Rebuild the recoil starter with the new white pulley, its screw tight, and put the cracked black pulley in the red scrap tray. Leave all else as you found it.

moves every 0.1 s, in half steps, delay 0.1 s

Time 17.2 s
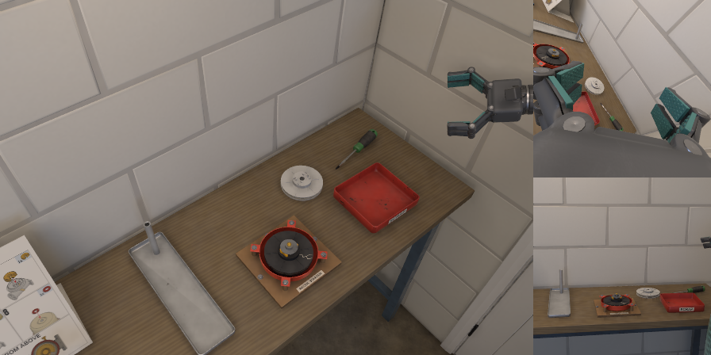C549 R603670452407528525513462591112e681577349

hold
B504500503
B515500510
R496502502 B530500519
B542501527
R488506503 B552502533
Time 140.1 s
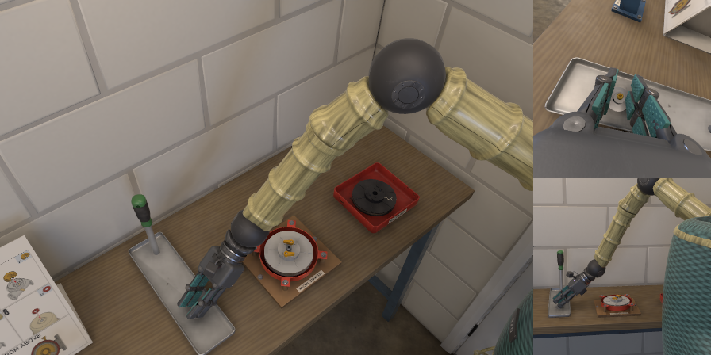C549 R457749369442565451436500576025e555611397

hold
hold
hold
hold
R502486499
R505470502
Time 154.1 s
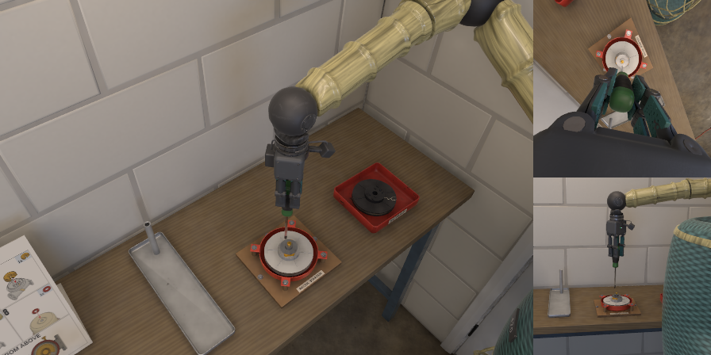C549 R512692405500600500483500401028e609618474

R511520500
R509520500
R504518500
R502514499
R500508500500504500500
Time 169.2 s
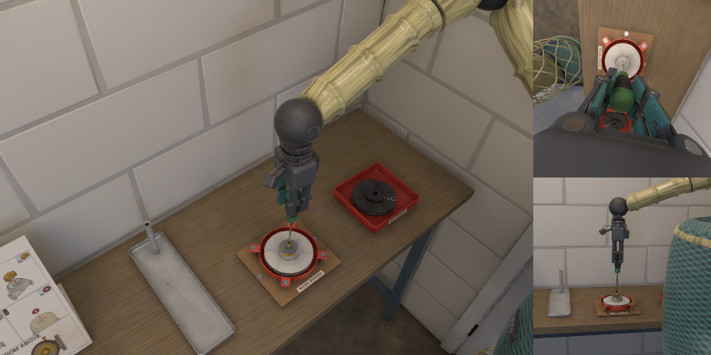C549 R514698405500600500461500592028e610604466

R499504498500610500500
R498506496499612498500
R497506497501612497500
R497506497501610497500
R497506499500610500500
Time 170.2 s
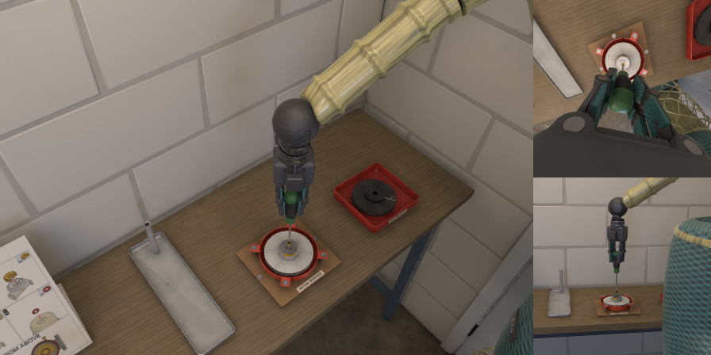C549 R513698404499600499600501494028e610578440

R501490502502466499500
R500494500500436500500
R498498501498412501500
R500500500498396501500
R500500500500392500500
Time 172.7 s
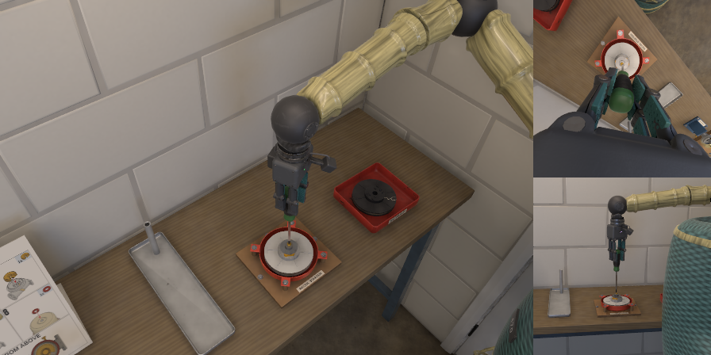C549 R513696405500600500463500407028e607627478

R500498500500428500500
R501498497500458500500
hold
R499500498500498500500
hold
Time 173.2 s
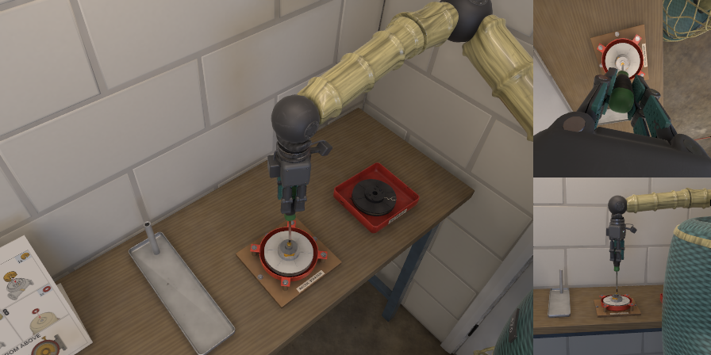C549 R513696405500600500516500401028e607631479

hold
R500500500
R500502500
R500508500
R500514500500504500500
R500512500500538500500
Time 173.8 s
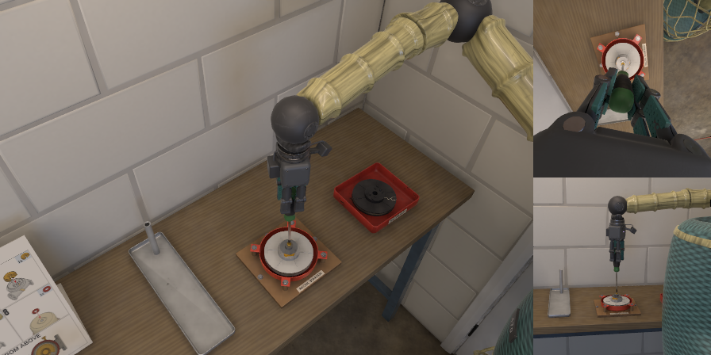C549 R513697405500600500516500401028e607631479

R503506501500580500500
R503506501502602499500
R503504501501606497500e504480494
R503504501501606497500
R504504500499606498500
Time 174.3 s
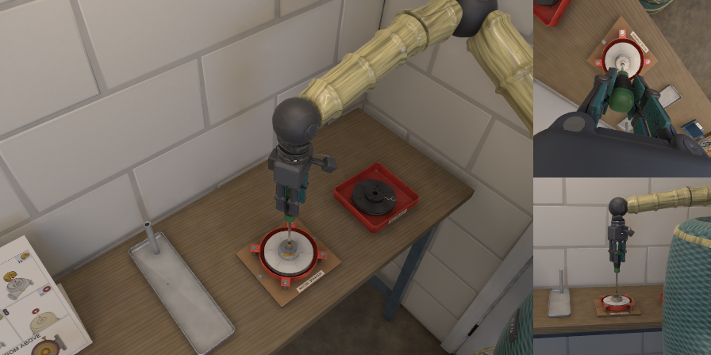C549 R513698406500600500449500414028e608627478

R504504498500608500500
R503504497501608497500
R503506497501606497500
R503506497499606498500
R503506497500606500500
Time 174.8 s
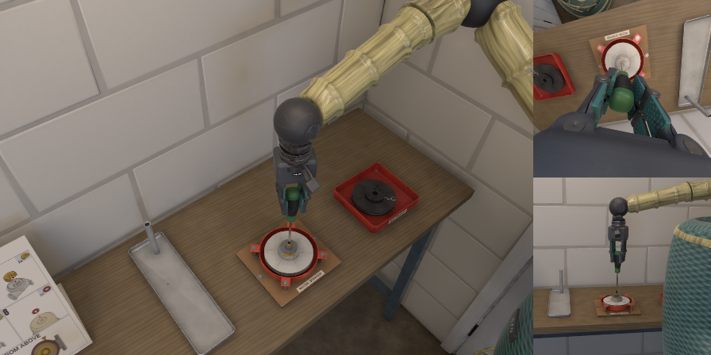C549 R514698406500600500400500495028e609618475

R501506497500606500500
R498506496499606498500
R498506496501608497500
R500506496502608499500
R500506496500610500500e499464474
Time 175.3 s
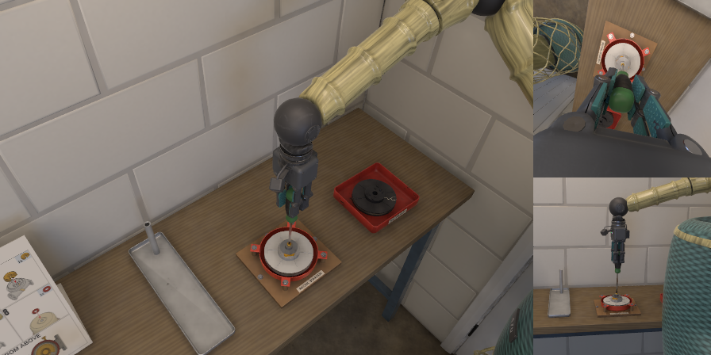C549 R514698405500600500442500581028e610608469

R499506498500610500500
R499506498499610498500
R497506497499612498500
R498506496502612499500
R497506499502612499500
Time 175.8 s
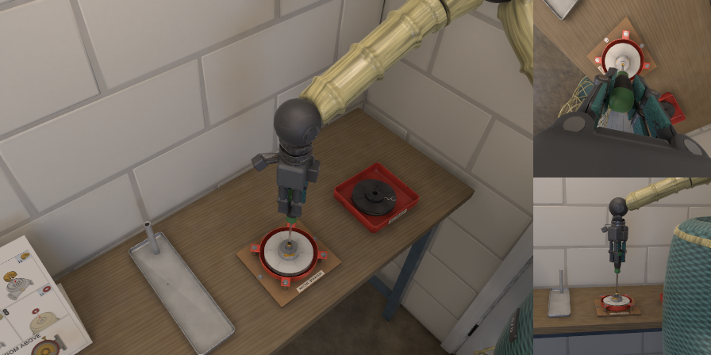C549 R514698405500600500539501592028e610597461

R497506499502612499500
R498506501502612499500
R498506501502612499500
R499504503502598499500
R499496503502558499500
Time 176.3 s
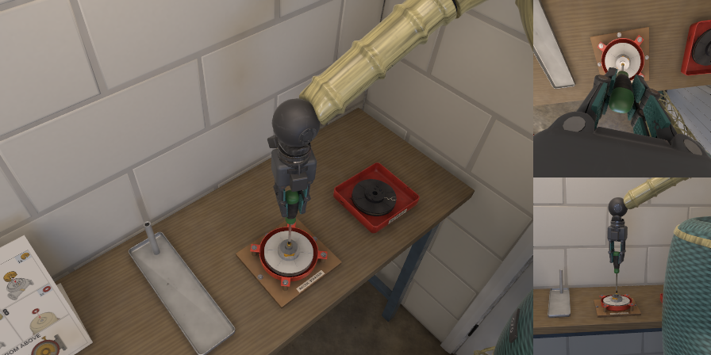C549 R513698405500600499599500512028e610583447

R499490503502512499500
R500488500502470499500
R500494500500438500500
R500498500498414501500
R500500500498398501500
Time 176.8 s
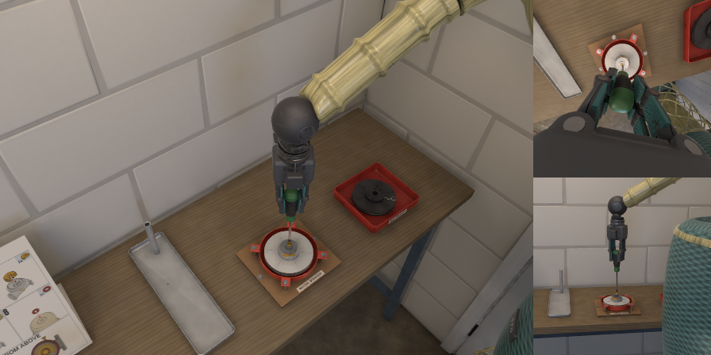C549 R513696405500600500599500511028e610583446

R500500500500392500500
R499500498500390500500
R499500498500390500500
R500500500498392501500
R500500500497392499500
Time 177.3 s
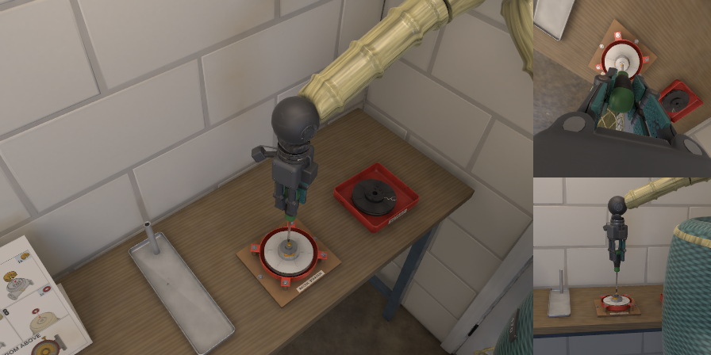C549 R513697405500600501545500589028e610596460

R500500500499392498500
R499500498500390500500
R501498497498390501500
R502500499498390501500
R500500500500392500500
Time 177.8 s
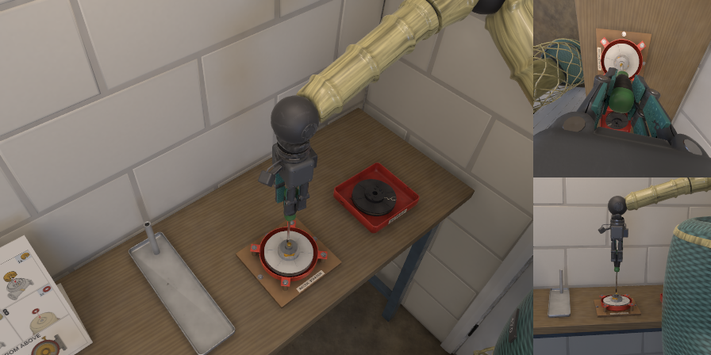C549 R513696405500600500447500585028e610609470

R499500498500394500500
R499500498500396500500
R499500498500396500500
R500498500500396500500
R500500500500396500500
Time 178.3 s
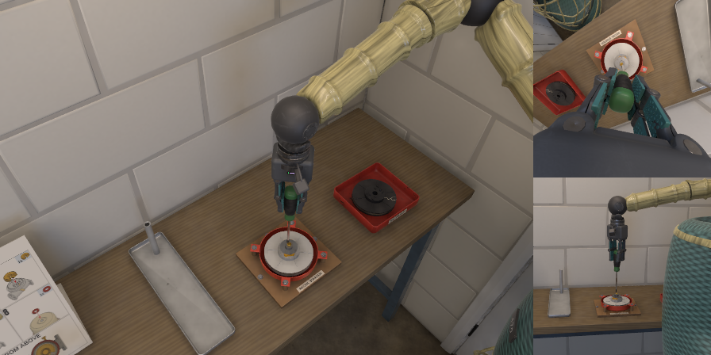C549 R513697405500600500400500502028e608619475

R500500500500396500500
R501500497500396500500
R501498497500396500500
R500500500500396500500
R500500500499396498500
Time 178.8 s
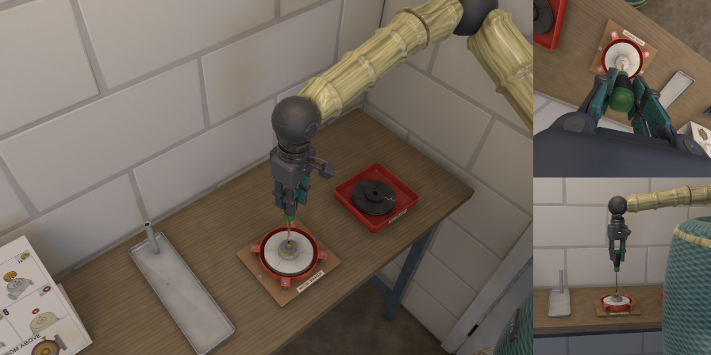C549 R513697405500600500443500418028e607626478

R500500500499408498500
R500500500500424500500
R499498498500452500500
R499498498500480500500
hold
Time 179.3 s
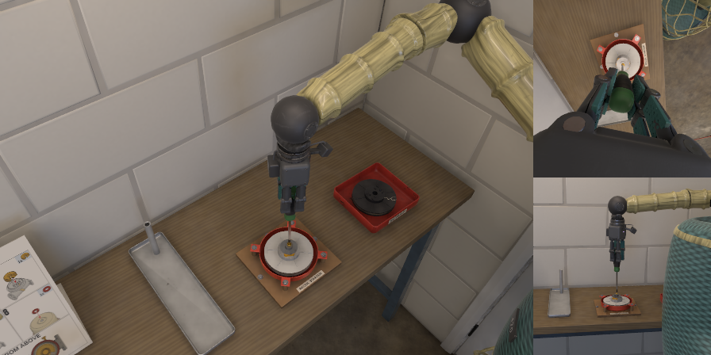C549 R513697405500600500514500401028e607632480

hold
R501500497
R501502497
R499510498
R499514498500508500500
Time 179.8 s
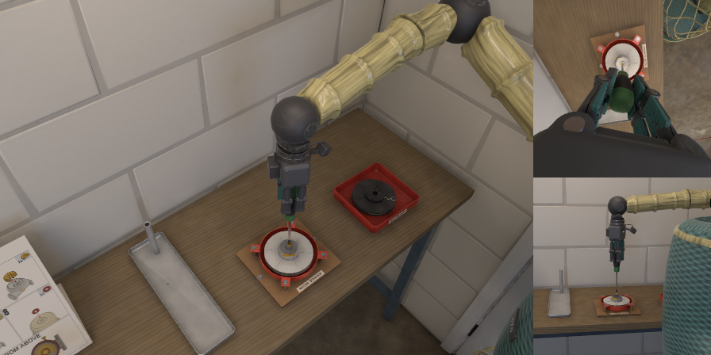C549 R513697405500600500516500401028e606632480

R500510500500544500500e501502502
R503508501500582500500
R503506501500602500500
R503506501500606500500
R502506499502608499500
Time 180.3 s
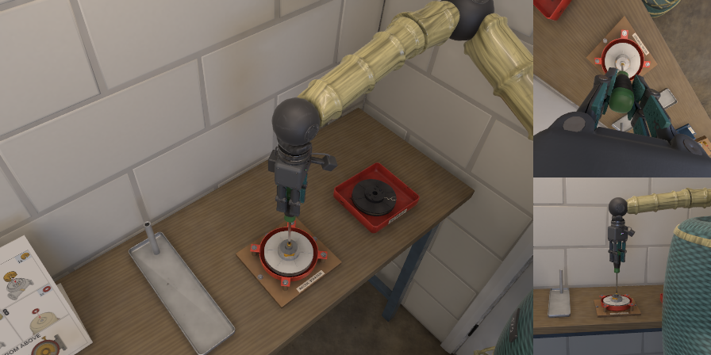C549 R513698405500600500457500410028e607630479

R502506499502608499500
R502506499499606498500
R502506499500606500500
R504506498500608500500e504476489
R502506499500608500500
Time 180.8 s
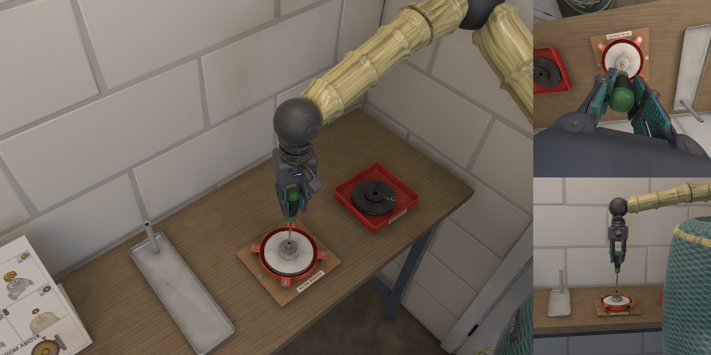C549 R514698405500600500401500487028e609621476

R501506497499606498500
R501506497499606498500
R500506496502606499500
R501506497502608499500
R501506497499608498500
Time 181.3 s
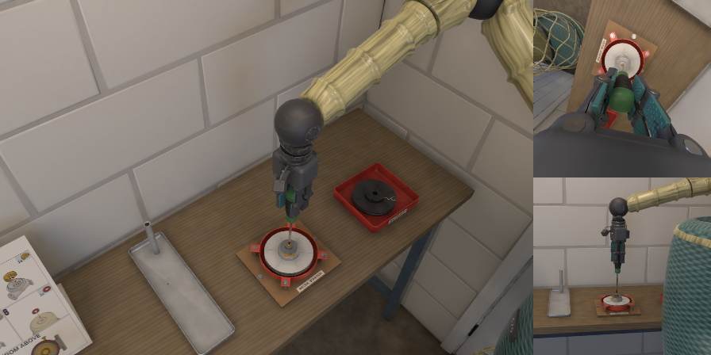C549 R514698405499600500435500576028e610613472

R499506498499606498500
R499506498501606497500
R498506496501610497500
R500506496502612499500
R499506498502612499500
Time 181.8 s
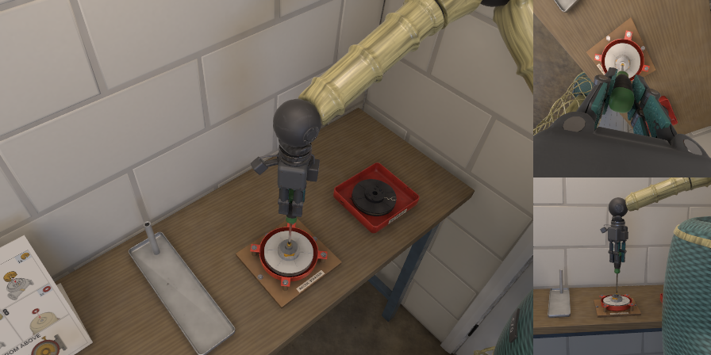C549 R514698405500600500530500595028e610601464

R497506499500612500500
R497506499499612498500
R498508501500612500500
R498508501502612499500
R498504501502600499500
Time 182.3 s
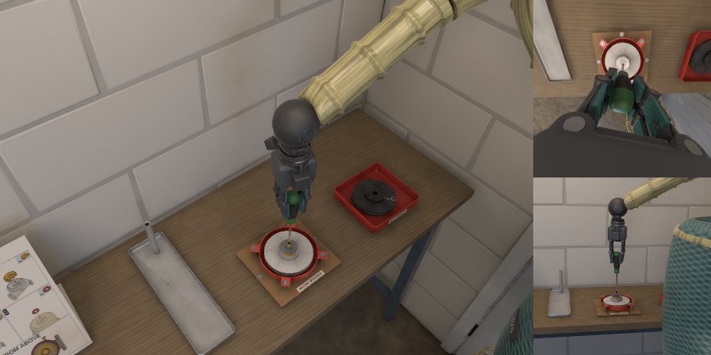C549 R513698405500600499597501523028e610588452

R499496503502558499500
R499490503502510499500
R501488502502470499500
R500494500500440500500
R499500498500414500500
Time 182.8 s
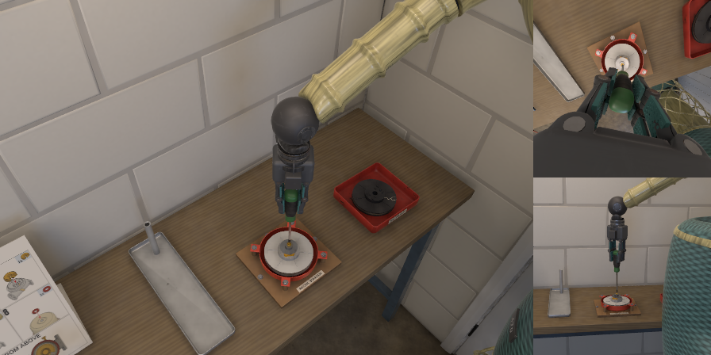C549 R513697405500600500600500504028e610583446

R498502501500398500500
R500500500498392501500
R502498499498392501500
R502498499500392500500
R499500498500390500500
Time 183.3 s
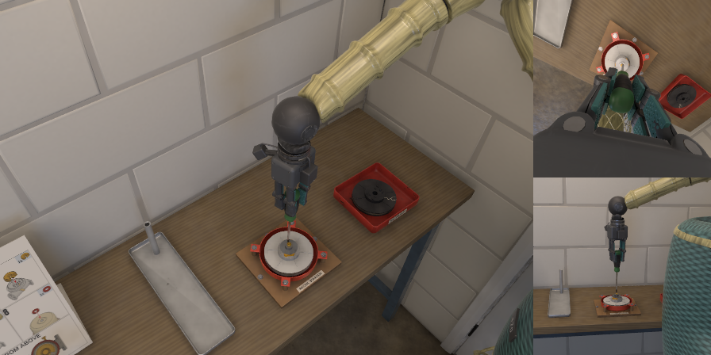C549 R513697405500600500554500584028e610595460

R497500499500390500500
R500500500499392498500
R502500499499392498500
R500500500498390501500
R500500500498390501500
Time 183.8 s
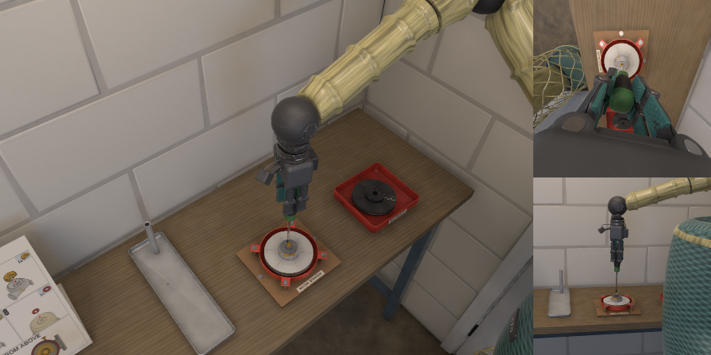C549 R513697405500600500456500590028e609608469

R500500500500392500500
R499500498500394500500
R499500498500394500500
R500500500500396500500
R500500500500396500500
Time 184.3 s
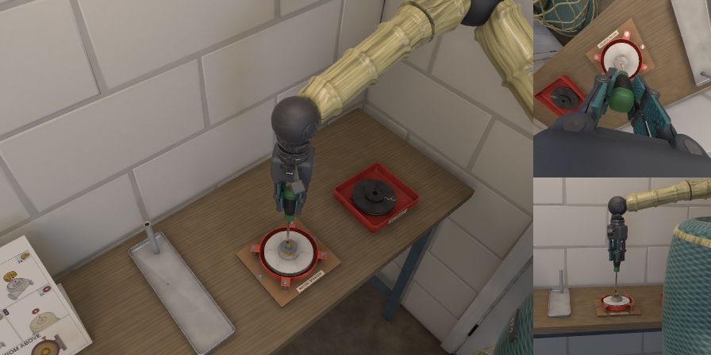C549 R513697405500600500401500511028e609618474

R500500500500396500500
R499500498500396500500
R501498497499396498500e495536513
R502500499499396498500
R500500500500396500500
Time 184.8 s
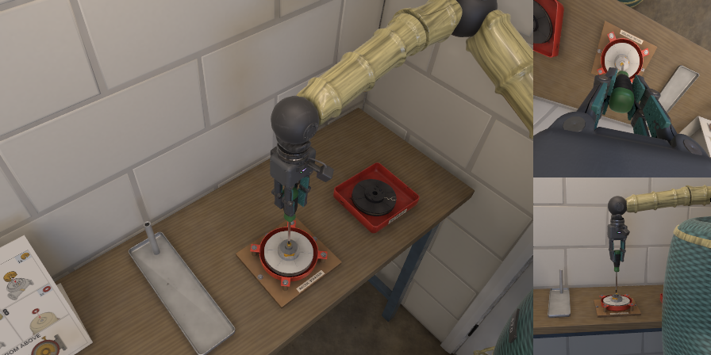C549 R513697405500600500435500424028e607627478

R499498498498396501500
R499498498500408500500
R500500500500424500500
R499500498500452500500
R499500498500480500500
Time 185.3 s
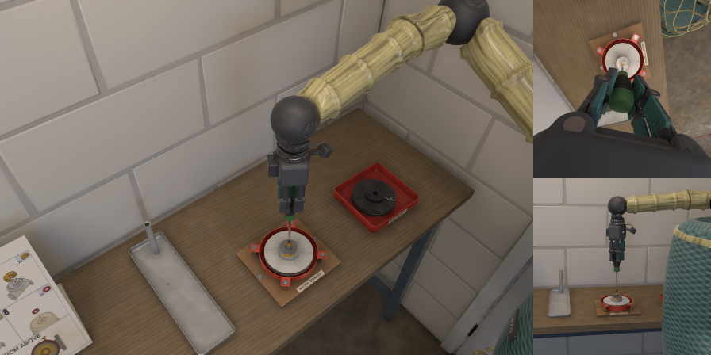C549 R513697405500600500512500401028e606633480

hold
hold
R502510499
R502518499500508500500
R500514500500544500500
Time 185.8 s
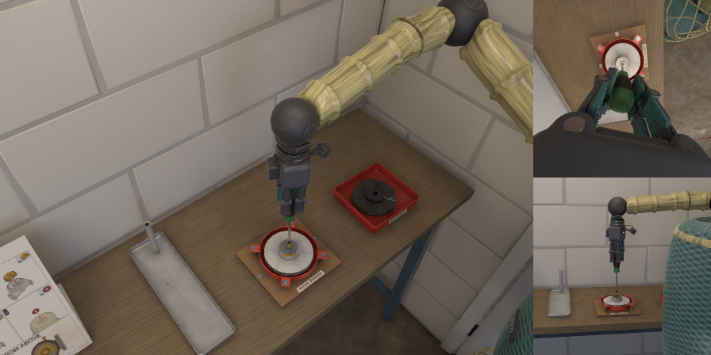C549 R513698405500600500515500401028e606634480

R501510502500584500500
R501510502502602499500e505484498
R503508501502606499500
R503508501501606497500
R503508501501608497500
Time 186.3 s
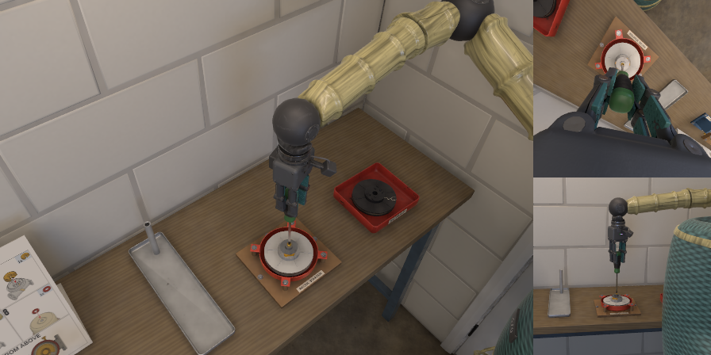C549 R513698406500600500440500420028e607630479

R504508498501608497500
R504508498501608497500
R504508498499606498500
R504508498499606498500e501476488
R504508498499608498500e501476487
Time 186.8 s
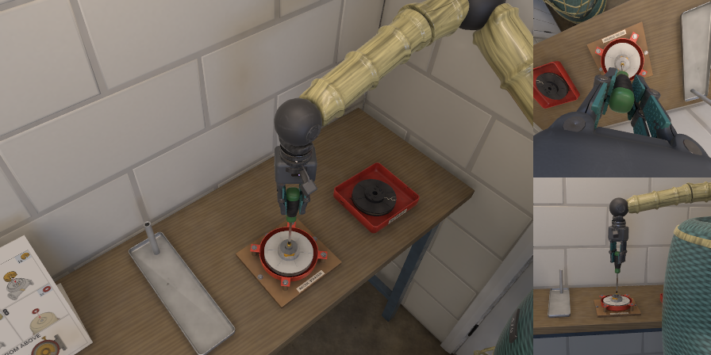C549 R514698405499600500400499507028e609621476

R501508497501608497500e500470485
R501508497501608497500
R500508496501610497500
R501508497499600498500
R499508498499574498500
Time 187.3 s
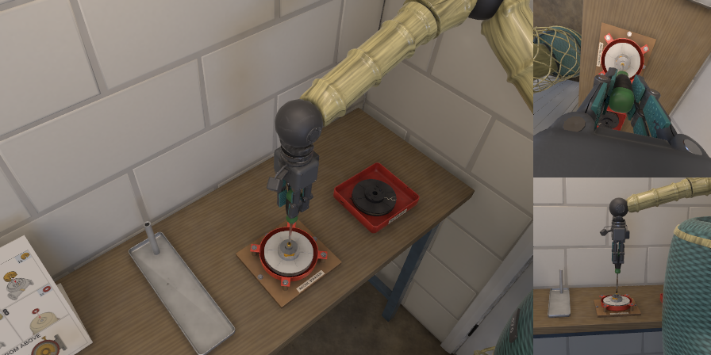C549 R514698405499600500449499586028e610613472

R498500501500482500500
hold
hold
hold
hold
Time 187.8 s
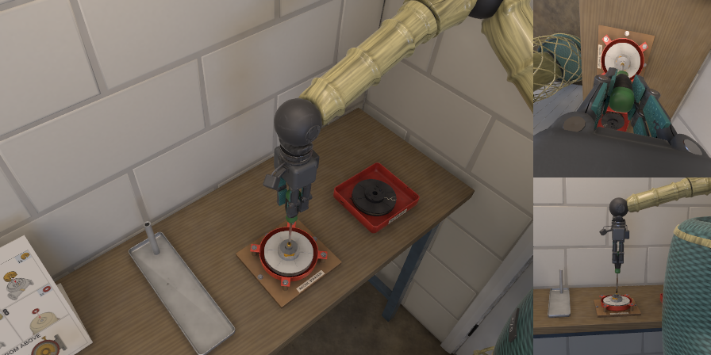C549 R514698405500600500449500586028e610612472

R498486496
R495470498
R478450501500496500500
R459440501501492502500
R431460502500488500500
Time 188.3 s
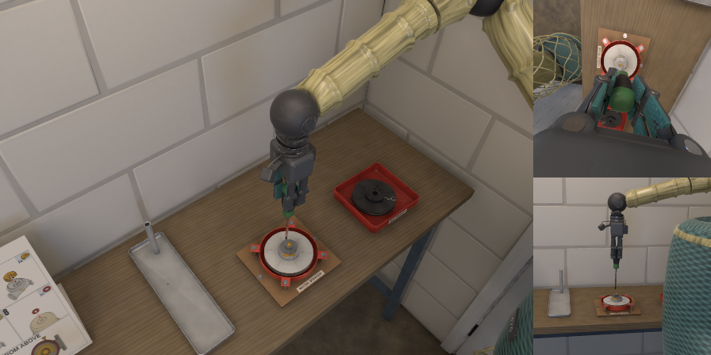C549 R511691405499600500447500585028e610610470

R407478506500484500500
R398486508500482500500
R398486506501480502500
R399482503501480502500
R397484504501482502500
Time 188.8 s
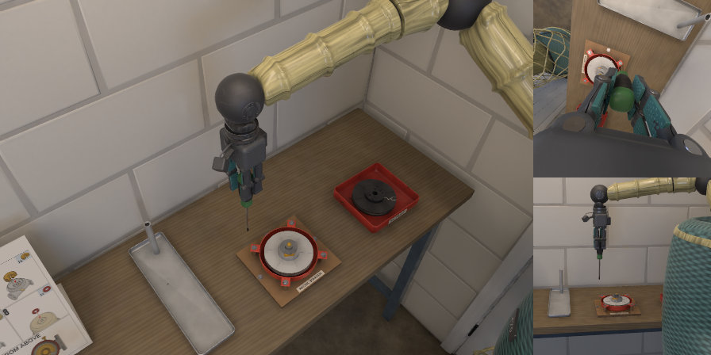C549 R486685407500600500434500575028e594612461

R396488507503482501500
R397486508503480501500
R398484506502480504500
R398484506502482504500
R396486507501482502500
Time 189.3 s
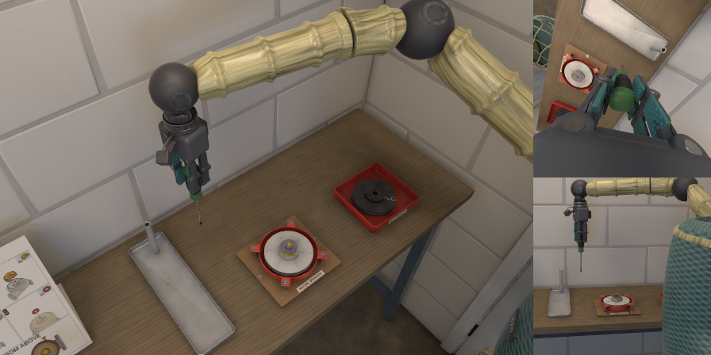C549 R458681409500600500422500562028e575619447

R396486507501482502500
R404488505501482502500
R415488505503484503500
R434490503503488503500
R451492502503492501500
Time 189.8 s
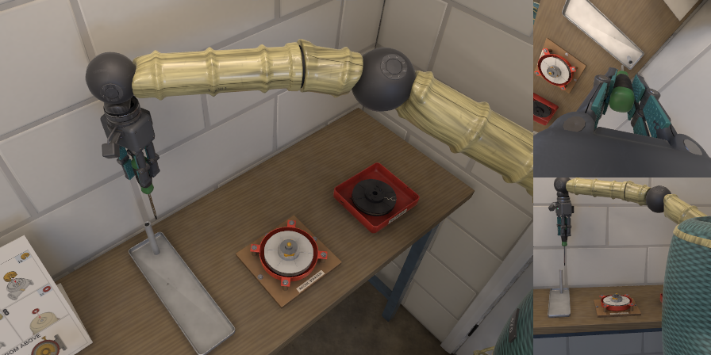C549 R433677410500600500413500549028e554631422

R473496503
R490498502501498502500
R499498503
hold
hold
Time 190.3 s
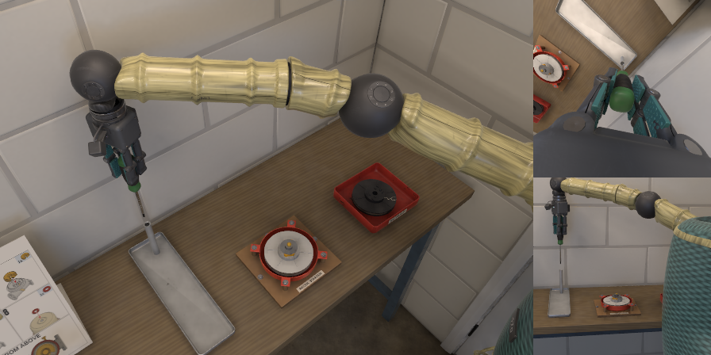C549 R428676411499600500411499546028e547636410

R499506498
R503512501
R504524505
R502536505
R501550502
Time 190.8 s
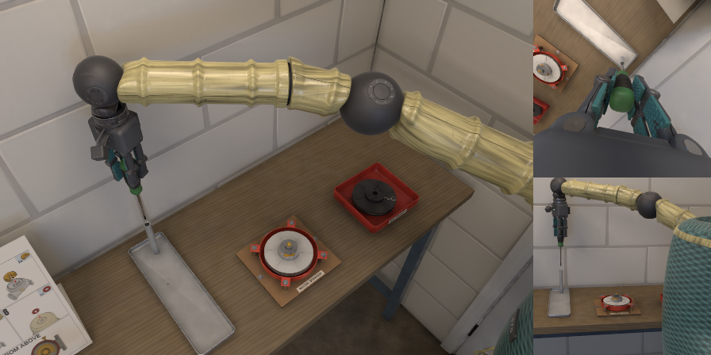C549 R428680411499600500412499547028e548637413

R500560500
R502570499
R502582499
R501582497
R499572498
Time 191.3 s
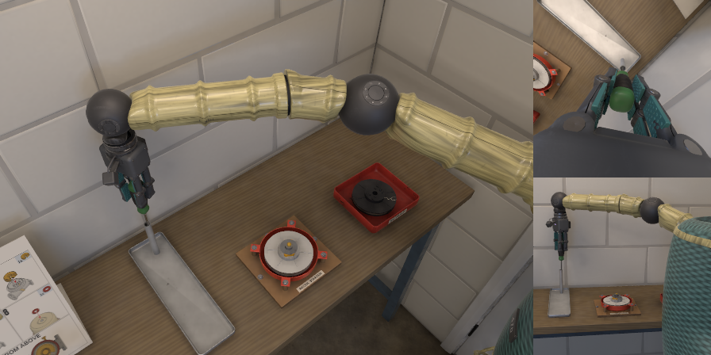C549 R428699411499600500411499547028e549643419

R501550497
R502528499
R502508499
R502502499
hold
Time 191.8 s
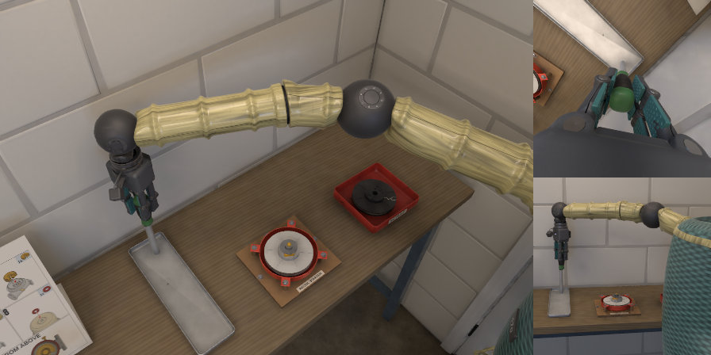C549 R428709411499600500411499547028e549648422

hold
R500500500502500499529
hold
hold
hold
hold
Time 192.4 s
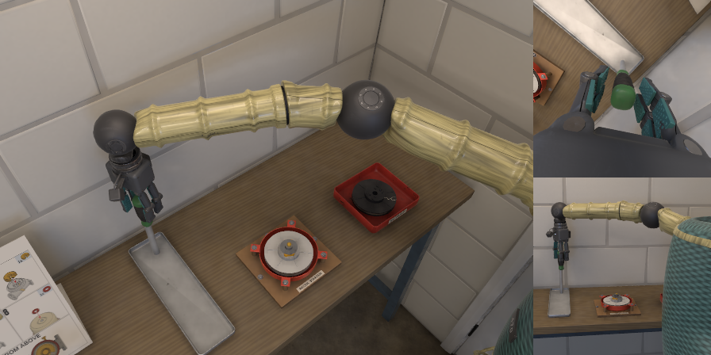C549 R428709411500600501412499547057e548648422

hold
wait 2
R501482497
R501462497
R502438499499502503500
R502424499500504504500
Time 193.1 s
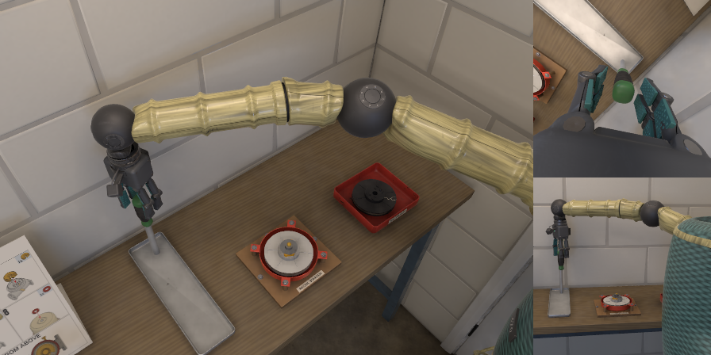C549 R428704411499600501412499547057e548647421

R506428499501510508500
R510446498502518514500
R514462496502524519500e544442551
R516474497502526523500
R515484495500528524500
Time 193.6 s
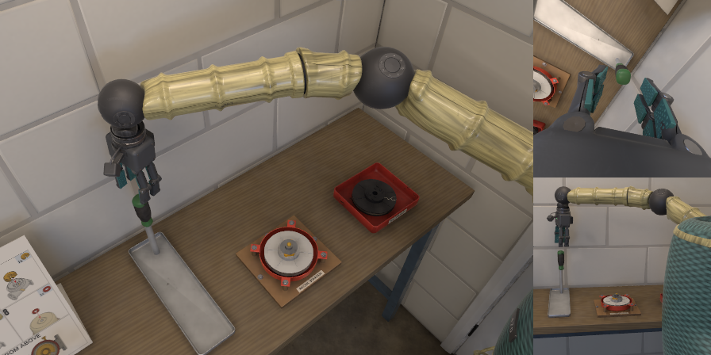C549 R431689411487599503420488559057e555634428

R513488494500530524500
R513490494500530524500
R515490494498528525500
R515494494495528524500
R514496496495528524500
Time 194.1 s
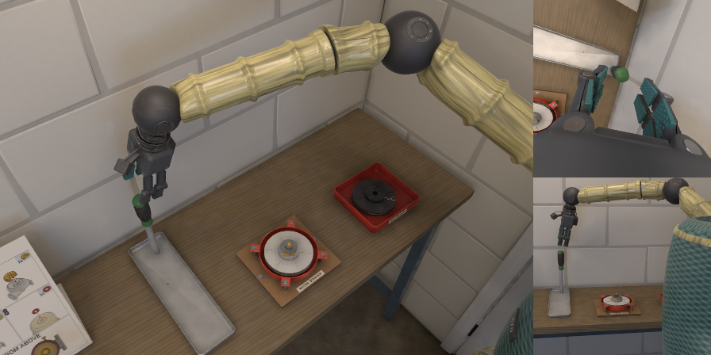C549 R434686409466593509444472578057e567622439

R511502495495528524500
R512504493495528524500
R512508493493528525500
R513510494493526525500
R511512495492526526500
